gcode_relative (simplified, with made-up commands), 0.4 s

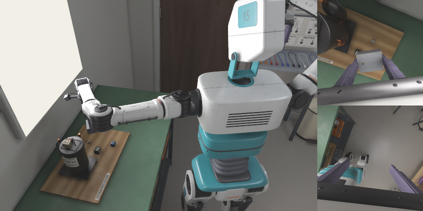R 305 -214 535, 0 0 -100, 0 -100 0, 128. L 263 657 160, 1 1 -100, 98 18 1, 71. Base. Camera -724 406 1090, 76 -8 -64, -10 -99 0

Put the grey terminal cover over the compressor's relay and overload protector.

T2 G91 G1 X-60.6 Y31.0 Z80.4 A-0.4 B0.0 C30.5 S67.9
